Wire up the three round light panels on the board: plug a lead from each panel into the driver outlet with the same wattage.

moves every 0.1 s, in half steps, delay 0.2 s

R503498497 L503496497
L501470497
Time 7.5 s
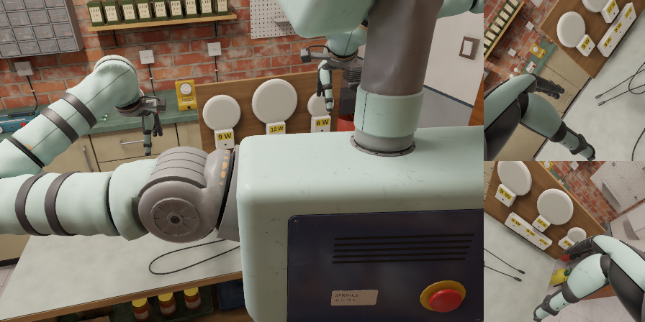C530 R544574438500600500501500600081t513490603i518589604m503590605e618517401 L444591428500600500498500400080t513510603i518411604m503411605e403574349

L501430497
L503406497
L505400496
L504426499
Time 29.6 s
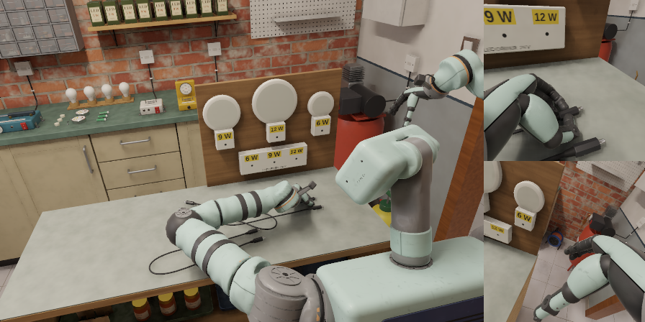C530 R606604475462593500500500600081t513490603i518589604m503590605e678598414 L547674476569570518525500403002t514474590i516455592m505463559e459639406

Li502512492
L499496498t502486493i502514490m500500497
L499490498t502483491i503516487
L499480498t503483491i504517487m500500498
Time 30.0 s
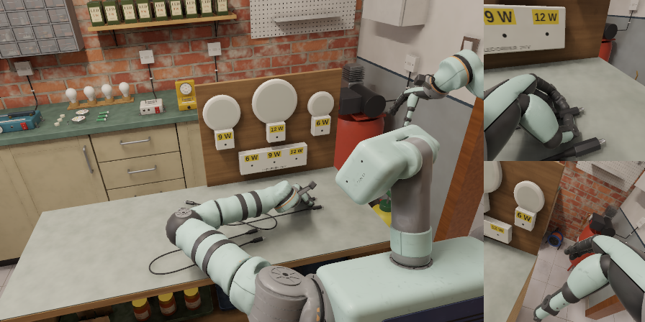C530 R606604475462593500500500600081t513490603i518589604m503590605e678598414 L547674476569570518525500403002t514474590i516455592m505463556e459639407

L501466497499498498500t503483492m500500498
L500454496499494496500t502488495i503513491m500500498
L499440498495484493500t502491497i502510494m500499498
L498430501491474488500
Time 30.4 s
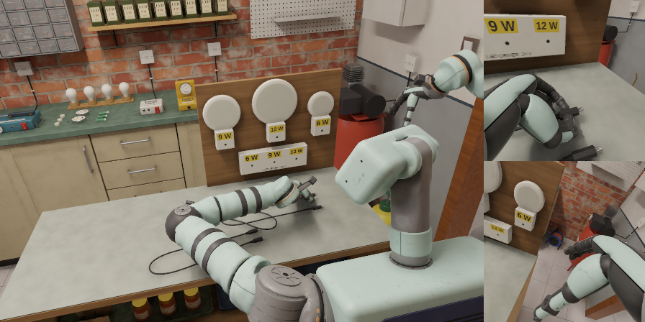C530 R606604475462593500500500600081t513490603i518589604m503590605e678598414 L547668476570569519528499404002t514474590i516455592m505463554e459635407

L498444505487466483500
L498466507484462480500t502489495i503512492e521482516
L498480511484460480500t502487494i503513491e523484517
L498486511484460480500t502486493i503515489
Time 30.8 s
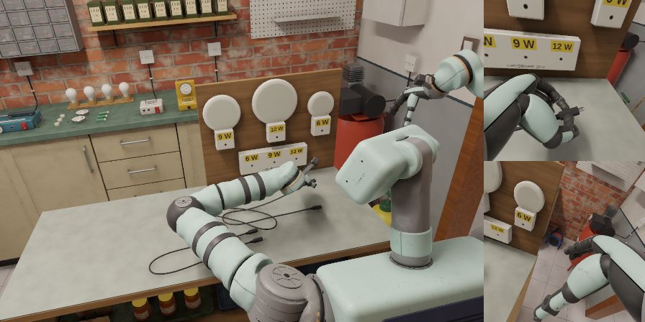C530 R606604475462593500500500600081t513490603i518589604m503590605e678598414 L547656477572563530549485414002t514474590i516455593m505462552e462629409

L498490511484460480500t502484492i504516488
L498492511485460482500t502482491i504518486
L499494513485460482500t503481490i504518485
L499496513485458482500
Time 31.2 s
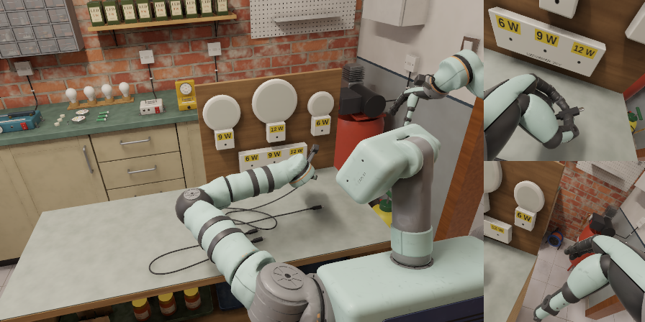C530 R606604475462593500500500600081t513490603i518589604m503590605e678597414 L546654481569557545569467436002t514474590i516455593m505462552e467627412

L500496511487460481500
L500496511486460480500e532490518
L499496513484460480500e534480517
L497496516485460482500
